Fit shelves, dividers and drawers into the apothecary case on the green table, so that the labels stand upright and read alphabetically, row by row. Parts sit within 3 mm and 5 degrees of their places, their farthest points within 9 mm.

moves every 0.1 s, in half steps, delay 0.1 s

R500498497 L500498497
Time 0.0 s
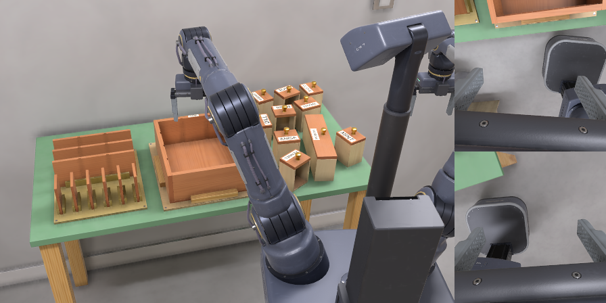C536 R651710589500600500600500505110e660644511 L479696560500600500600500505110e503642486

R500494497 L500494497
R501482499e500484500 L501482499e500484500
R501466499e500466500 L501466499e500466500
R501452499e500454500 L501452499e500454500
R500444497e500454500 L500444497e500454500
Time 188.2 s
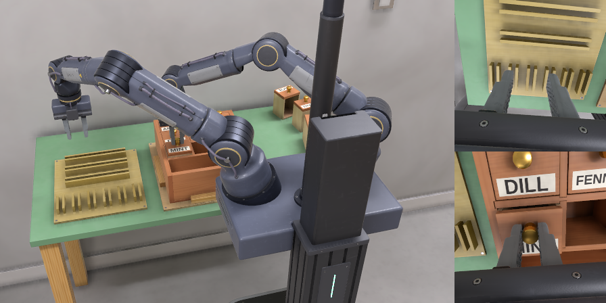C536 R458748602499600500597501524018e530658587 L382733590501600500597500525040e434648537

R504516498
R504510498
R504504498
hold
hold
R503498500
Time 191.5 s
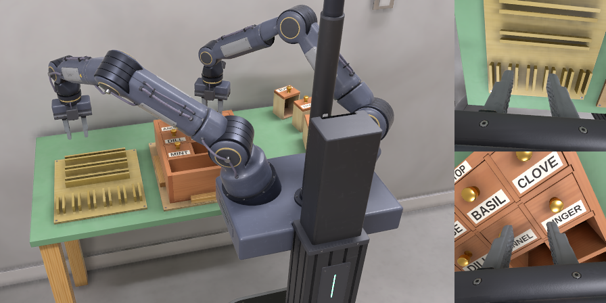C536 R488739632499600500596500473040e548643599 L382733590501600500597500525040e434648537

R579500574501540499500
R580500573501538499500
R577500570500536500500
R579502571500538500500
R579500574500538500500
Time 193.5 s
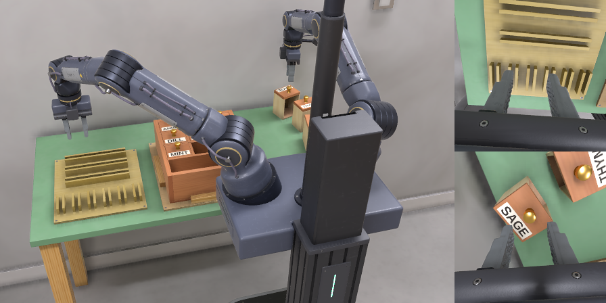C536 R559741703500600500504500400040e577657630 L382733590501600500597500525040e434648536

hold
hold
hold
R503518497
R503536497
R501548499
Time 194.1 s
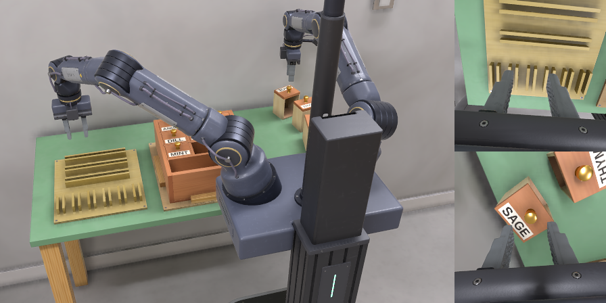C536 R559742703500600500504500400040e577658631 L382733590501600500597500525040e434648536

R501548499
R501544499
R503536497
R504520498
hold
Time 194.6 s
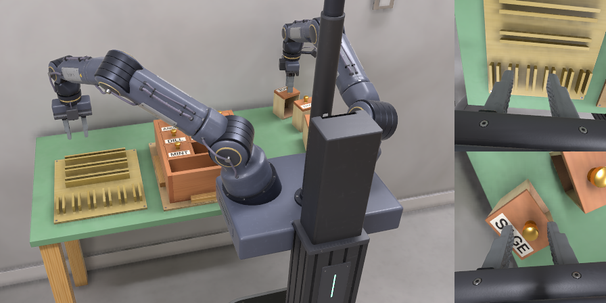C536 R559754703500600500504500400040e576663633 L382733590501600500597500525040e434648536

R501498499
R501498499500500500460
R501498499
hold
hold
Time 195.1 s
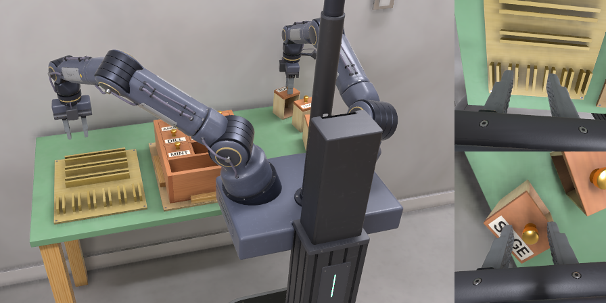C536 R559755703500600500504500400037e576664633 L382733590501600500597500525040e434648536

hold
hold
hold
hold
R501476499
R501452499
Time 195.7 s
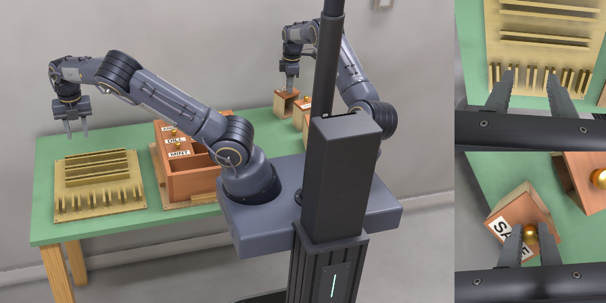C536 R559755703500600500504500400018e576664633 L382733590501600500597500525040e434648536

R501422499
R504402498
R503392497
R500388494500496500500
R490392482500486500500
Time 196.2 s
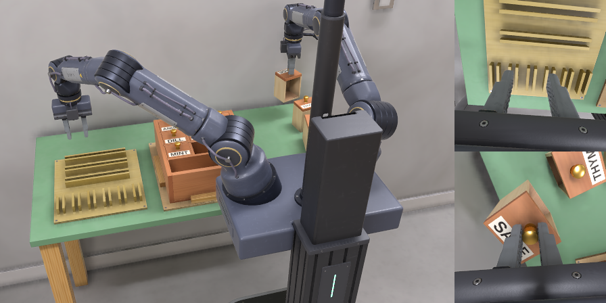C536 R559732703500600500504500400018e577655629 L382733590501600500597500525040e434648536

R475402468500474500500
R457428446500456500500
R444454431500442500500
R437480421500434500500
R434492419500430500500
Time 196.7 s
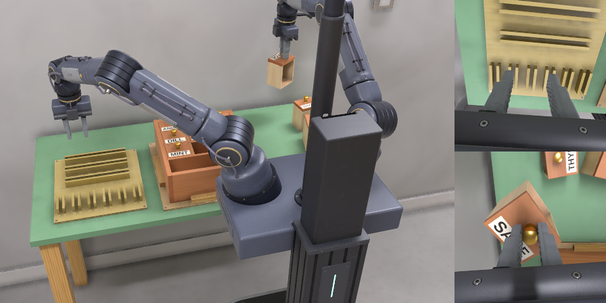C536 R549713691500600501540500408018e577642620 L382733590501600500597500525040e434648536

R435498420499432501500
R435498420499432501500
R434498419500432500500
R434498419500432500500
R434498419500432500500
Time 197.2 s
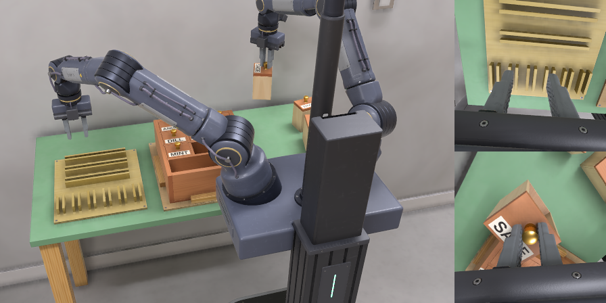C536 R531713670500600501586500449018e575633609 L382733590501600500597500525040e434648537

R435500417500430500500
R435498420499432501500
R435498420497432500500
R435498420500432500500
R435498420500432500500
